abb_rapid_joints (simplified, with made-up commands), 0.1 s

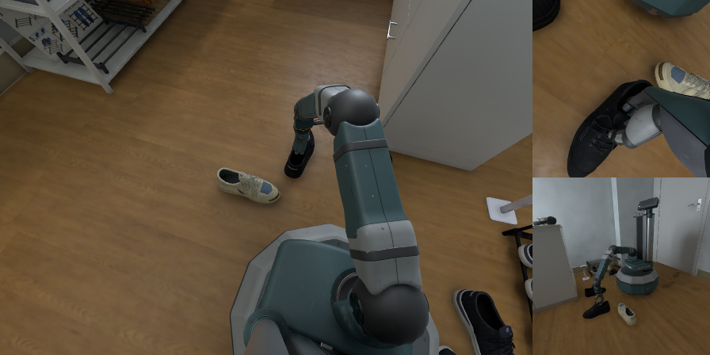R joints -27 68 73 39 -149, 610 245 108, 60 -4 -80, -80 5 -60, 21, tips 15 32 124, 21 69 125, 4 66 125. Torso joints 16. Base. Head 20 63. Camera -1 195 948, 43 15 -89, 34 -94 0
MoveAbsJ [-26.8,67.6,73.3,39.3,-149.3], v10, fine, tool0;
g_MoveTo 21.0;
Set_thumb [15.5,31.7,124.4];
Set_index [21.4,69.3,125.1];
Set_middle [4.5,66.0,125.3];
Set_torso [16.1];
Set_base [0.0,0.0,0.0];
Set_head [19.9,63.0];

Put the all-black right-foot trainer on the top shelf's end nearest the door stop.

g_MoveTo 2.4;
Set_thumb [15.5,37.7,122.4];
Set_index [21.4,64.3,124.1];
Set_middle [4.5,63.0,124.3];
